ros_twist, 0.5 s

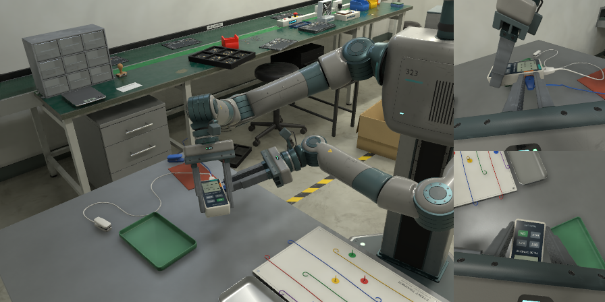R 703 -325 111, 32 40 -86, 79 -61 1, 65. L 614 -355 115, 75 -60 -27, -62 -78 1, 21. Camera 1336 285 782, -65 -58 -50, -64 77 -5

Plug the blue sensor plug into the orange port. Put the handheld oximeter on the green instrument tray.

right_twist: {linear: {x: -0.011, y: 0.008, z: -0.001}, angular: {x: 0.04, y: 0.02, z: -0.07}}
right_gripper: {position: 0.055}
left_twist: {linear: {x: 0.018, y: -0.016, z: -0.001}, angular: {x: -0.02, y: 0.00, z: 0.03}}
left_gripper: {position: 0.000}
